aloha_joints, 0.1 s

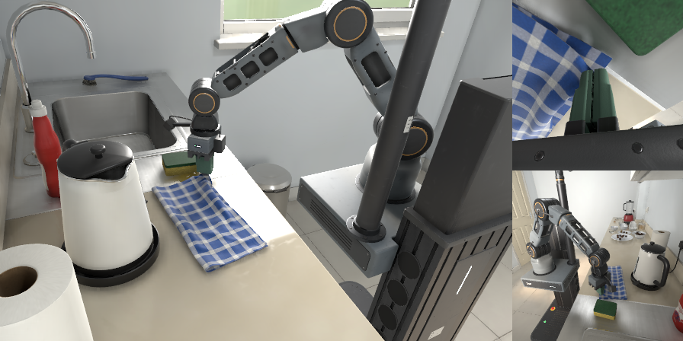R joints -67 32 97 0 51 17, 245 442 41, 0 0 -100, 78 -63 0, 0. Torso joints 500. Camera -525 713 557, 74 -40 -54, -44 -90 7
[-1.175, 0.550, 1.699, -0.004, 0.890, 0.290, 0.00, 0.500]

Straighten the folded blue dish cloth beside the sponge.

[-1.158, 0.559, 1.683, -0.004, 0.897, 0.273, 0.00, 0.500]
